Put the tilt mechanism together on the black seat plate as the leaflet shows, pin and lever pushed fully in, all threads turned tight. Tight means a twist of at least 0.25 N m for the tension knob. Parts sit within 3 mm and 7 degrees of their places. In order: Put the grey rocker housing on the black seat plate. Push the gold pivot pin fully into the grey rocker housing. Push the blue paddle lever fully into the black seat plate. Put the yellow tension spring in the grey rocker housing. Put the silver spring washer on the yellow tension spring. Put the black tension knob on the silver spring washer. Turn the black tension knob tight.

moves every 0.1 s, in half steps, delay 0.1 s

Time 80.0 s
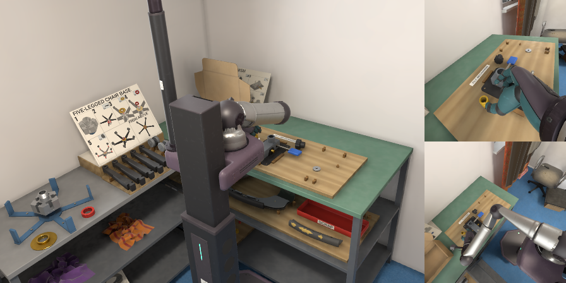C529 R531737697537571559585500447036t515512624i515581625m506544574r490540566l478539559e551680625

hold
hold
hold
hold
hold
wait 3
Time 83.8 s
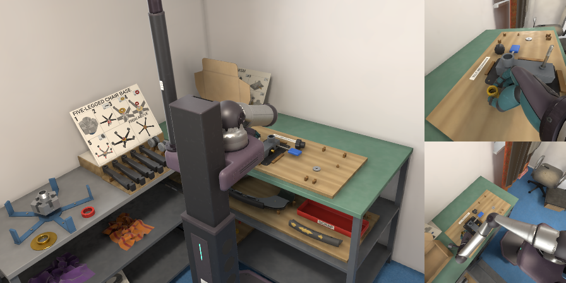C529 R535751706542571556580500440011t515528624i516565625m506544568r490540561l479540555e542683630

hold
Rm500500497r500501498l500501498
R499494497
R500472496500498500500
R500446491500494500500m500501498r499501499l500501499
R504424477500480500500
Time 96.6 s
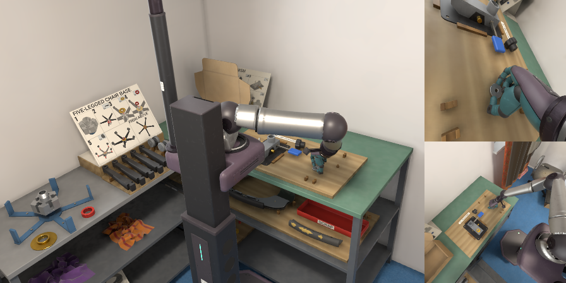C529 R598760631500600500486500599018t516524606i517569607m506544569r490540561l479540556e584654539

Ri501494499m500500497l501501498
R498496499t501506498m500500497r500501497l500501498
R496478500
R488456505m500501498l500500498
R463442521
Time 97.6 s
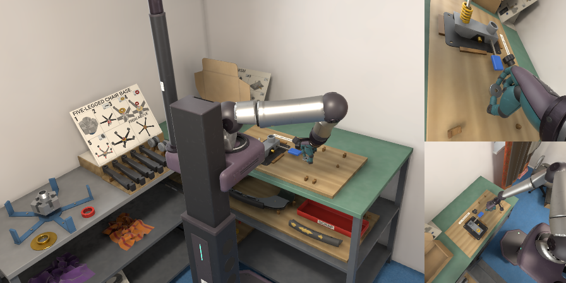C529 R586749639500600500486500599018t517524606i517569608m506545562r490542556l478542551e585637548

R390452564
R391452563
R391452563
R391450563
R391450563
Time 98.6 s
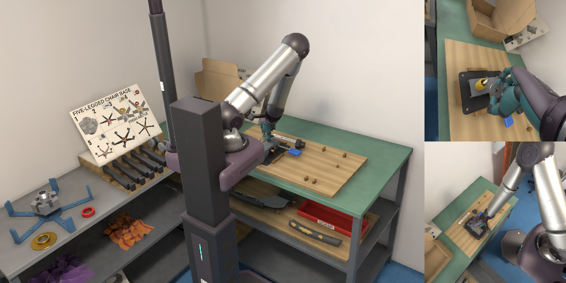C529 R543730665500600500486500599018t517524606i517569608m506545562r490543556l478542551e563600598

R481514510
R495510502
hold
hold
hold
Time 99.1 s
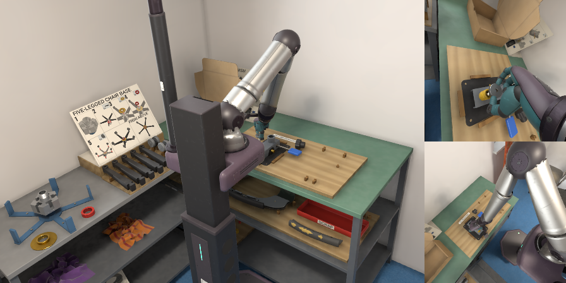C529 R537731668500600500486500599018t517524606i517569608m506545562r490543556l478542551e559600605

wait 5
R502500497
hold
hold
R499498497
hold
hold
R499500497
R502506497501500503500
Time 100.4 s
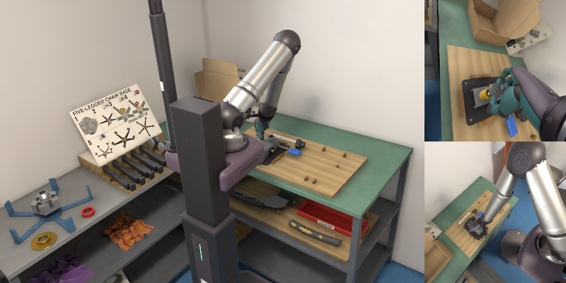C529 R537731668500600500486500599018t517524606i517569608m506545562r490543556l478542551e559600605

R502510497500500504500
R502512497
R502512497
R499514497
R499516497
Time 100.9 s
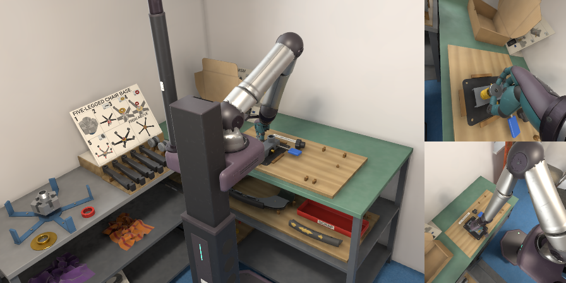C529 R537733668498600499486500599018t517524606i517569608m506545562r490543556l478542551e561603604

R499514497
R501514498
R501514498
R499514497
R499514497
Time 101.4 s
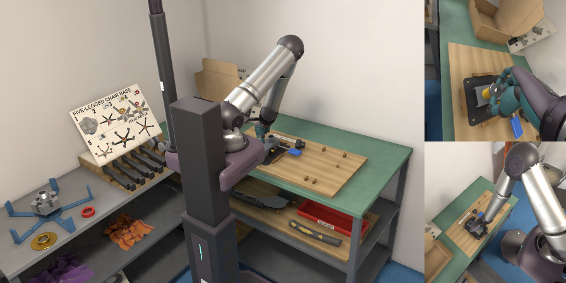C529 R538736668498600499486500599018t517524606i517569608m506545562r490543556l478542551e562605606

R499512497
hold
hold
hold
hold
hold
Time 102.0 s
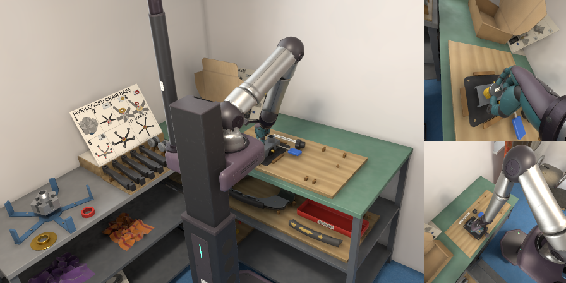C529 R537738668498600499486500599018t517524606i517569608m506545562r490543556l478542551e563607607

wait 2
Rt501504499i500496498
Rt500501500i500499500
Rt500499500i500501500
Rt499496501i500503500
Rt499494502i500505500m500500501
Rt499491501i499509500m500499505r500499502l500500503
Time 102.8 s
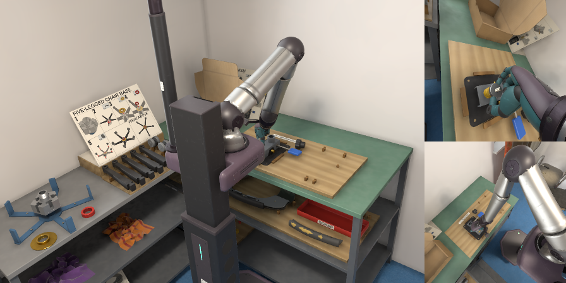C529 R537739668498600499486500599022t516522607i517572608m506545562r490543556l478542551e563607607

Rt499495500i499506500m500499506r500498506l501498505
Rm500500506r500498504l500499503
Rt500500499m500500506r500498506l501498504
Rm500499505r500499505l501499504
Rm500500502l501499503
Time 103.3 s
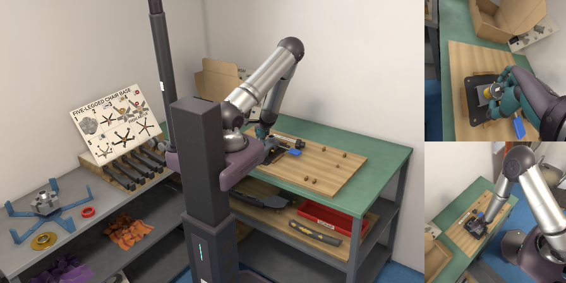C529 R537739668498600499486500599031t516516607i516578608m506544571r490540563l479540557e563607607

Rm500500502r500500502l500500502
R500494500m500500502
R498484499r500500501
R503472502499502497500
R522462510493508487500
R545460523486514476500
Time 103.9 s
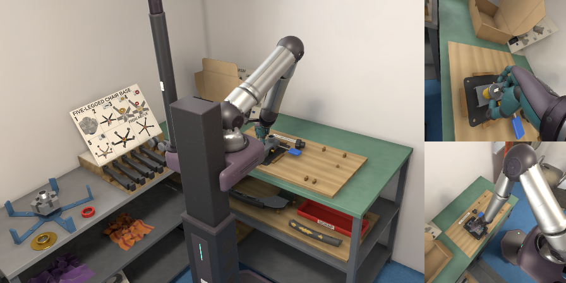C529 R538737668498600499486500599030t516516607i516578608m506544575r490540566l479539560e562606606

R563478538481522464500
R576498548479528456500
R585514553477530451500
R589520555476530450500
R590522556477530448500
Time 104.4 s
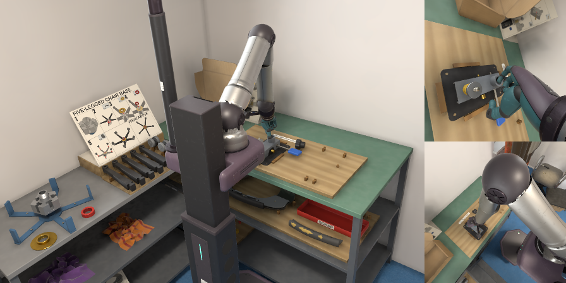C529 R551734674519597485502515599030t516516607i516578608m506544575r490540566l479539560e534597624

R597524559474532444500
R603524565473534441500
R593520566476530445500e320714564
R575516558481524452500e384694535
R547510538487516465500e438638516
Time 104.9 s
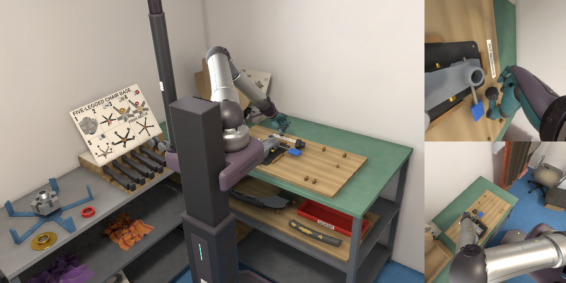C529 R572740685545580460533527591030t516516607i516578608m506544575r490540566l479539560e492625646

Re469580506
R510502503
hold
hold
R502500497
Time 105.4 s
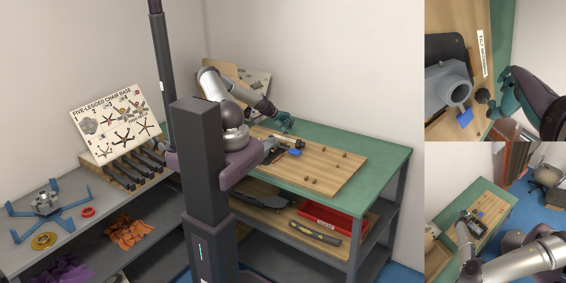C529 R578740689553570453543526587030t516516607i516578608m506544575r490540566l479539560e484642648

hold
hold
R502498497
hold
R502498497
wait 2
Rt500500501i499500501
Rt501497506i499505508
Rt502489514i499514515
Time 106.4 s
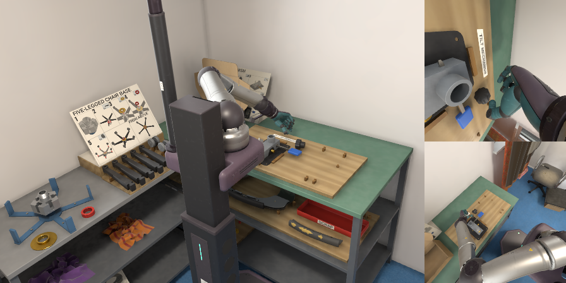C529 R579741689554570453543526587031t516516608i516579609m506544575r490540566l479539560e484642648

Rt499480515i499522514
Rt496477508i501517507
Rt500485502
Rt501493500i501504499
Rt501497500
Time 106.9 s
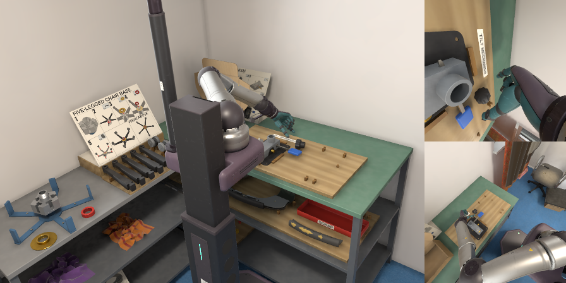C529 R579741689554570453543526587069t515490623i515603624m506544575r490540566l479539560e484642648

hold
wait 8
R509510489t499504501i499492502
R517522482t499511501i499482502
R523532476t500513501
R525532475t500512500i500495500
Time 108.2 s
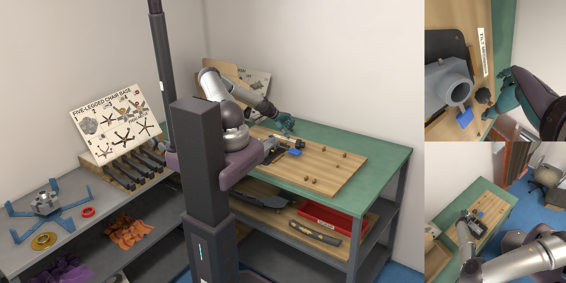C529 R580742688553570452543526587062t515493624i515596625m506544575r490540566l479539560e485643648

R524532474t500501500i501500500
R525532475t500508501i501490500m500500499r500500499l500500499
R525532475t500504500i500497500m499500500r500500501l501500500
R522530478t500512500i500492500m500500499r500500499l500500499
R514522483t500500499i500504500m500500501r500500501l500500501
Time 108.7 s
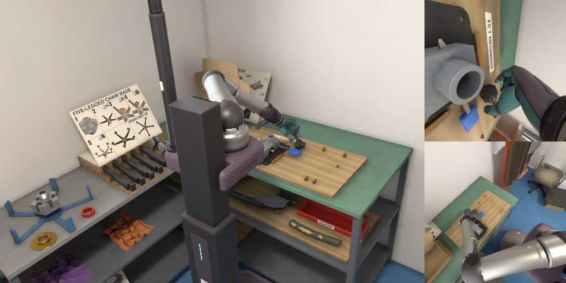C529 R585749684553570452543526587042t515506625i515583626m506544574r490540566l479539559e489647649

Rm501500500
hold
Rt500498500
Rm499500500
Rr500500499
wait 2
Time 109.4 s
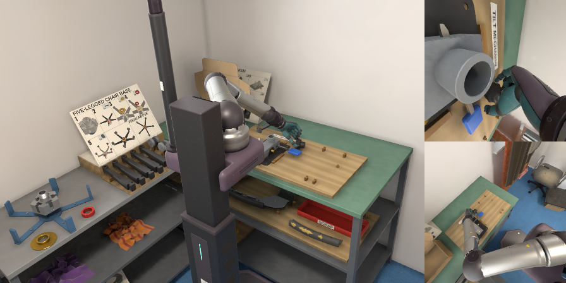C529 R587752682554570453543526587045t515506624i515587626m506544574r490540566l478539560e491649649

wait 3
R498498499
hold
hold
R501498498t500512500i500489500
hold
Rt500511500i500489500
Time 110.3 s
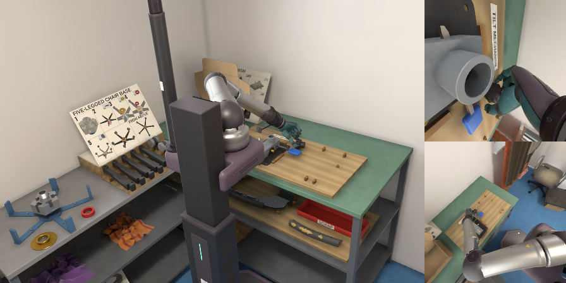C529 R586752682554570453543526587035t515512624i515581626m506544574r490540566l478539560e491649649

Rt500509500
Rt500504500i500492499m500500499l500500499
Rt501513498i501483497m501500497r500500497l501500497
Rt502520495i503476494
Rt502521495m500500497r500500497l501500497
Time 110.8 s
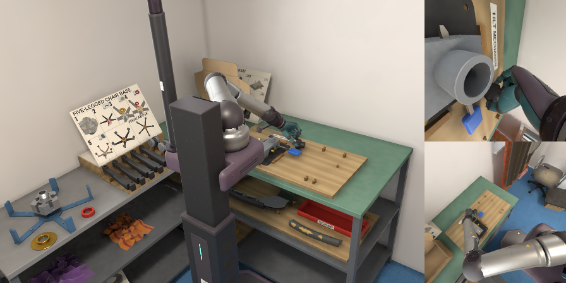C529 R586752682553570453543526587029t515516625i515575626m506544572r490540564l479539558e491649649

Rt502525494i503476494m500500497r500500497l501500497
Rm500500497
Rm500500497r500500497l500500498
hold
Rm500500497r500501497l500500498
hold
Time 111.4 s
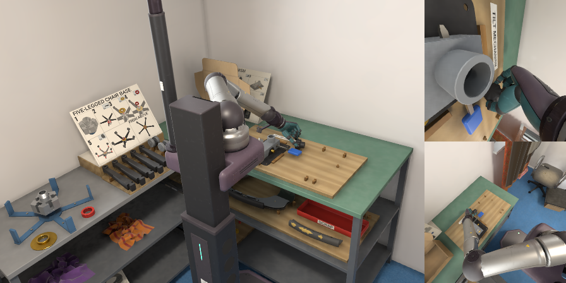C529 R586752682554570453543526587028t515516624i515575625m506544567r490540559l479539554e491649649

R499494497m500500497l500501498
R499474497501500503500
R502456497503502506500m500501498r499501499
R506454497512502516500
R509468496519504527500m500501499r500501499l500501499
R512482495524506534500
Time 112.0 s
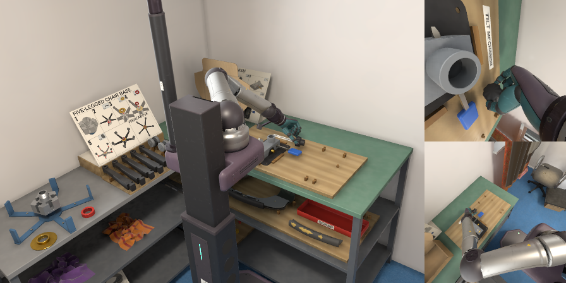C529 R586747682551572454542526587028t516516624i515575625m506545563r490541557l478540552e493642649

R513488498527506538500
R513490498528506541500r500502499
R513490498528506541500
R513490498528506541500
R513490498529506539500
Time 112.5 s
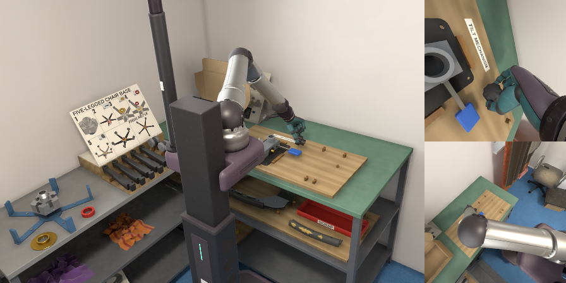C529 R588746682528590466540521589029t516516624i515575625m506545563r490543556l478541551e522622642

R513492498529506539500
R513492498528506541500
R513494498529506542500
R515494497529506542500
R514496496529508542500
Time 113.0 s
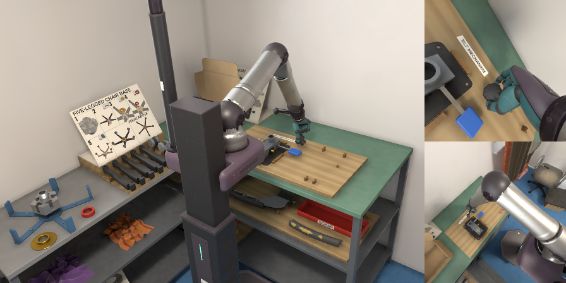C529 R589745683501599483539515591029t516516624i515575625m506545563r490543556l478541551e554617623

R515494497529508542500
R512496495529506542500
R514498496529506542500
R512500495528506541500
R512500495528506541500
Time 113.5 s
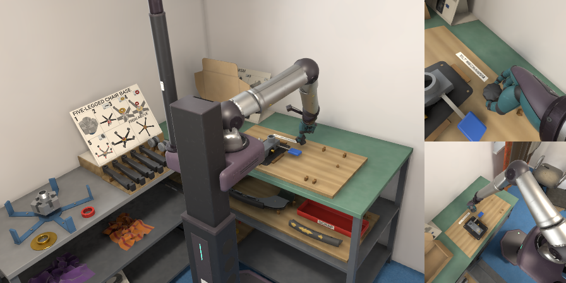C529 R591745683473596503540508591029t515516624i515575625m506545563r490543556l478541551e577628598

R512500495528506541500
R512502495529508542500
R511502497529508539500
R509504496527506538500
R506514497522506531500
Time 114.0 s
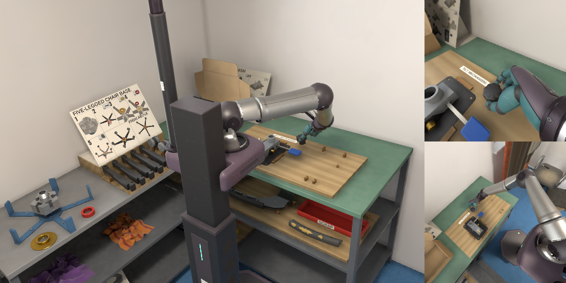C529 R593744684448582522542502591029t515516624i515575625m506545563r490543556l478541551e585648582

R505526496515504522500
R502534497509502512500
R500532500
R498522499
hold
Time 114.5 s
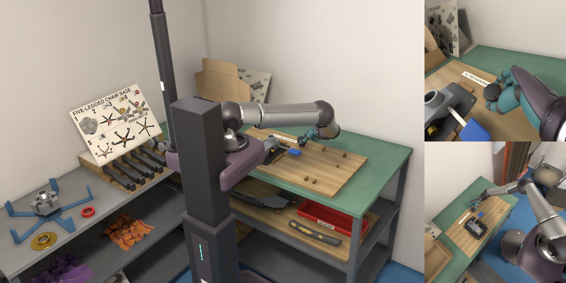C529 R593749684437570532544499590029t515516624i515575625m506545563r490543556l478541551e585662578

hold
Rt500524495
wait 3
Rt501519497i502482497
Rt500506499i500494499
Rt500499500i500501500
Rt500497500i500503500
Rt500495500i500504500
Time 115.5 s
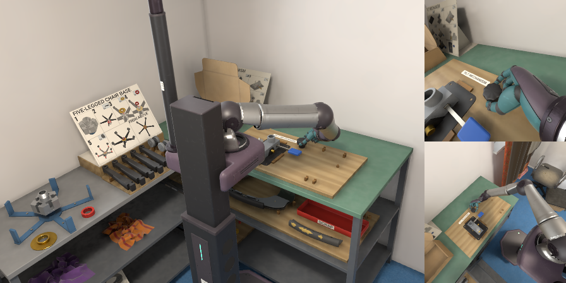C529 R593750684437570532544499590031t515515624i515576625m506545563r490543556l478541551e584663578

Rt500487500i500514500m500499505r500498504l500500503
Rt500490500i500512500m500499506l500499503
Rt500495500i500507500m500500506r500498507l501498506
Rm500500506r500499504l500499504
Rm500500505r500500504l500500503
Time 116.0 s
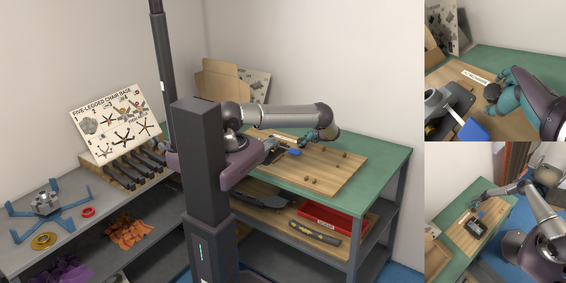C529 R593750684437570532544499590048t515504624i515590626m506544568r490541560l478540555e584663578

R501496498m500499504r500500502l500500502
R502494497r500500502
R507486495m500500501r500500502
R519470487l501500501
R530452483500496496500r500499501
